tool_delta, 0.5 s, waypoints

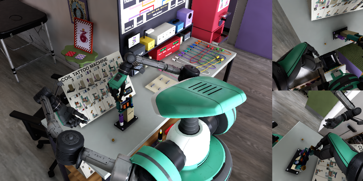R -94 860 949, -1 100 -8, -69 -6 -72, 0, tips 15 35 124, 16 57 125, 6 45 62, -10 43 56, -22 42 51. L -245 857 794, 93 26 -25, 20 -95 -23, 11, tips 15 -28 124, 15 -65 126, 7 -43 74, -10 -41 66, -21 -39 60. Base. Camera 1950, 0 65 76, 100 0 0

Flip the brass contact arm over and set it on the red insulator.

R500500501500500500501t502514496i502487495m500500501r500500500l500500500 L500500500500500500499t500500500i500499499m500500499r500500500l500500500 B500500500
